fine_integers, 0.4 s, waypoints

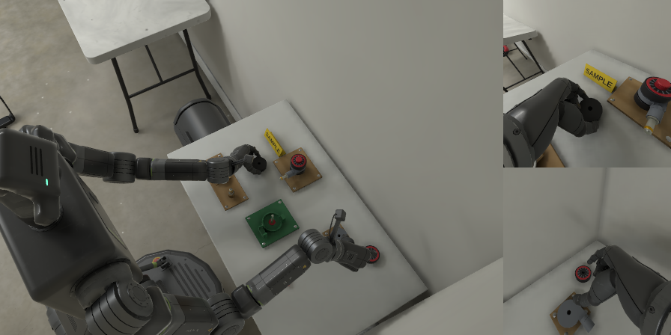R 617 -361 96, 54 21 -82, 36 -93 0, 51, tips 15 2 124, 15 91 126, 6 44 75, -10 40 66, -22 39 60. L 566 81 16, 47 -34 -82, -59 -81 0, 32, tips 15 -14 124, 15 -79 125, 6 -44 72, -10 -40 65, -21 -39 58. Base. Camera 150 -488 1303, 27 39 -88, 81 -59 -2
61750,-36055,9616,-28431,-5367,-9036,5057,1538,187,12429,1472,9108,12567,613,4378,7468,-1016,3978,6616,-2167,3861,5973,56625,8138,1637,26895,-8692,8577,3240,1523,-1378,12425,1529,-7864,12544,637,-4373,7227,-954,-4011,6462,-2146,-3935,5782,0,0,0

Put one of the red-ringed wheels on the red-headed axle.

61689,-36065,9642,-28427,-5366,-9048,5069,1531,250,12432,1562,9086,12512,615,4379,7479,-1020,4007,6569,-2075,3870,5926,56610,8183,1743,26864,-8801,8457,1740,1523,-2778,12225,1629,-6464,12344,637,-4372,6828,-951,-4004,6069,-2046,-4035,5483,-57,39,0
